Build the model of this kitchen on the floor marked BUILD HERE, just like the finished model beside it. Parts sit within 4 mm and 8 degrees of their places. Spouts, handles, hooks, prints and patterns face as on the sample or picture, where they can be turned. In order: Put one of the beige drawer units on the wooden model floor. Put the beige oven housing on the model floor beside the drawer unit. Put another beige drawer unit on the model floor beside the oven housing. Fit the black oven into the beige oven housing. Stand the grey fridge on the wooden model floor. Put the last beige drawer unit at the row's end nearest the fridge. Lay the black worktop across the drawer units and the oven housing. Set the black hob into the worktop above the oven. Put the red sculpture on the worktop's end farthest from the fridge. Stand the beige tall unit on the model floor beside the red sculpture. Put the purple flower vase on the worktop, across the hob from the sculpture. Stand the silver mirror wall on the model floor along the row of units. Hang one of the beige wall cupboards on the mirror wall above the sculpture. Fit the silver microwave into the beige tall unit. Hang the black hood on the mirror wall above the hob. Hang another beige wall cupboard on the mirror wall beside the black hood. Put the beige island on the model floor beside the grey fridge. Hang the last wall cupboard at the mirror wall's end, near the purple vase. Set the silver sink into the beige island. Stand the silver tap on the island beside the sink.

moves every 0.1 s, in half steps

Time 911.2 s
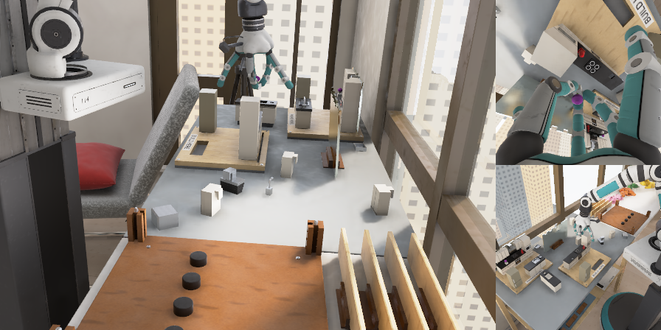C522 R509578596510599508527489596014t500486646i598469640m509512646r491512646l396466637e421460564

R480552590498448493500
R480554588498448491500
R481552586498450491500
R485548570499458494500
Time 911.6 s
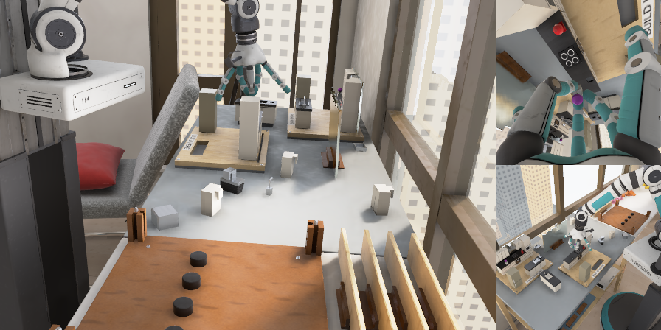C522 R505590616512599510488492599014t500486646i598469640m509512646r491512646l396466637e426464573

R489546551499470496500
R492538525499484498500
R494526507
R499512498
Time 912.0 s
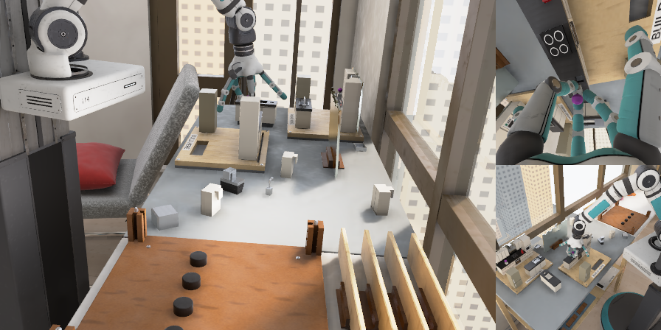C522 R504598623513599510473493596014t500486646i598469640m509512646r491512646l396466637e430468578

hold
hold
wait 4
R497498497m498498499r503498498
hold
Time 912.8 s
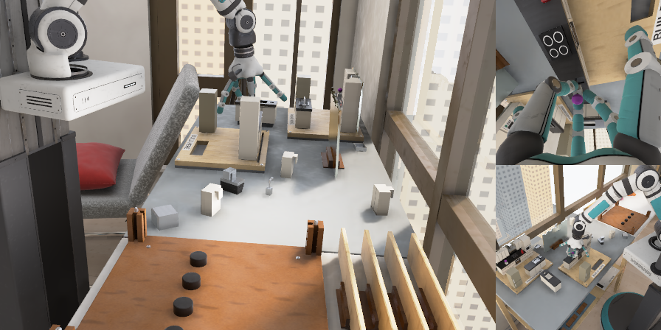C522 R504599623513599511473493596014t500486646i598469640m509512646r491512646l396466637e431468578

hold
hold
hold
hold
hold
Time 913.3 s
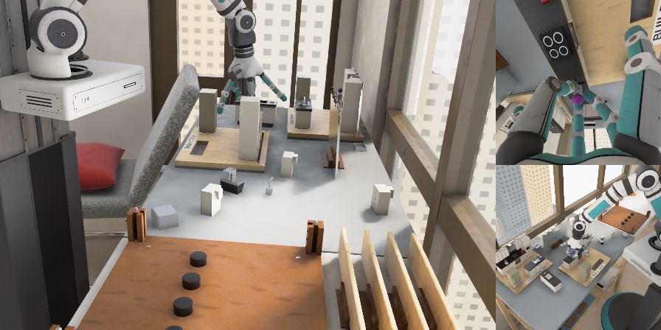C522 R504599623513599511474493596014t500486646i598469640m509513646r491512646l396466637e431468578

R498508500502500500500
R498518501503498503500
R498518501
R498512500
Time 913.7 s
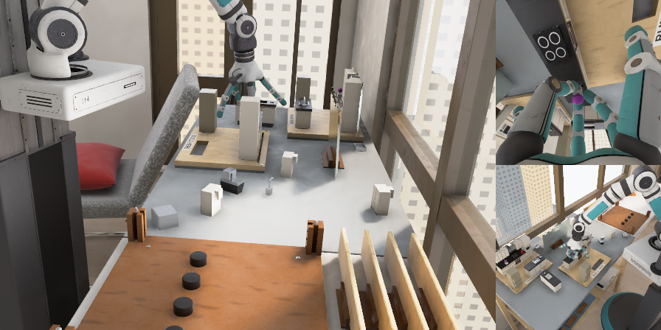C522 R504602623511599512473491596014t500486646i598469640m509513646r491512646l396466637e433469579

R498508500
R499506498
R497502497
R495500497
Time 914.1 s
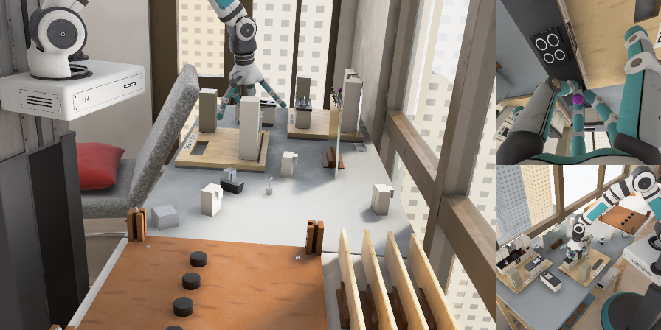C522 R504604623511599512473491596014t500486646i598469640m509513646r491512646l396466637e434470579

R495498497498500501500
R497498497495500505500
R498500500489500510500
R501502502486498515500
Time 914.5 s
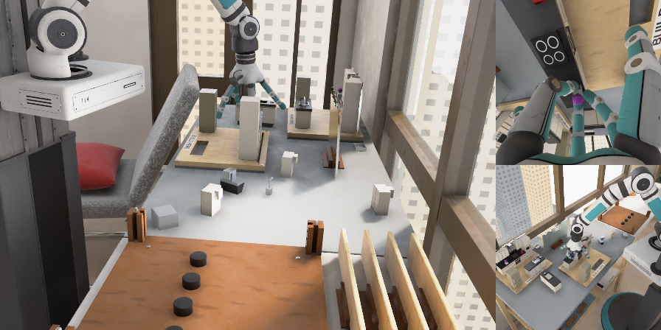C522 R503604623506600506473495596014t500486646i598469640m509513646r491512646l396466637e435471580

R503502505488498516500
R501502502491500512500
R500502500494500507500
hold
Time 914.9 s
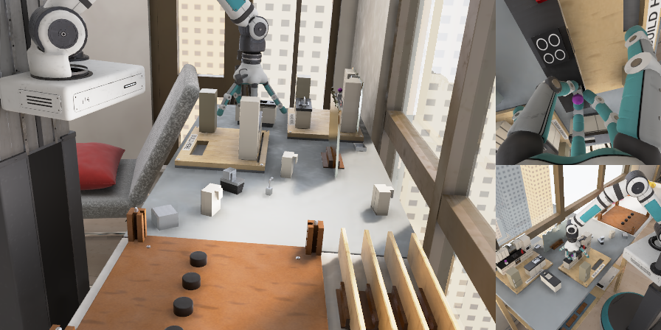C522 R504605623498600500473499596014t500486646i598469640m509513646r491512646l396466637e439475583

R498498500
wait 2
Rt500502499m499498499r501499499
Rt500501500m500499500r500499500
Rt500499500m500501500r500501500
